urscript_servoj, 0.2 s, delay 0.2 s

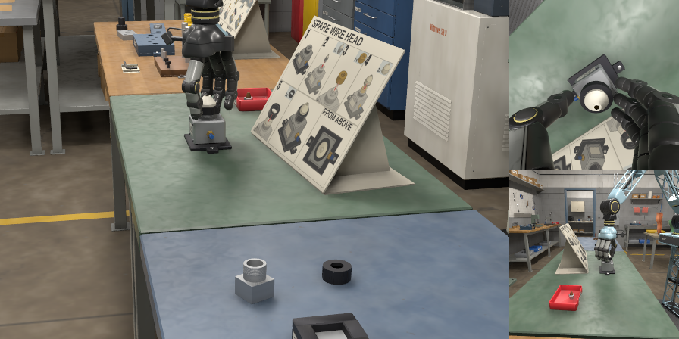R joints 3 35 12 104 -11 42 -18, 714 77 972, 1 0 -100, 84 55 1, 67, tips 0 -46 176, 30 43 178, 0 44 178, -30 43 178. Torso joints 534. Camera -142 -1503 1436, 50 80 -32, 85 -52 1
servoj([0.0453, 0.6063, 0.2150, 1.8136, -0.1882, 0.7340, -0.3105])
rq_move(142)
set_thumb([0.000, -0.046, 0.176])
set_index([0.030, 0.043, 0.178])
set_middle([0.000, 0.044, 0.178])
set_ring([-0.030, 0.043, 0.178])
set_torso([0.534])

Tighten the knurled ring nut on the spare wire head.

servoj([0.2031, 0.6403, 0.4235, 1.8092, -0.3629, 0.7601, -0.9377])
set_index([0.030, 0.043, 0.177])
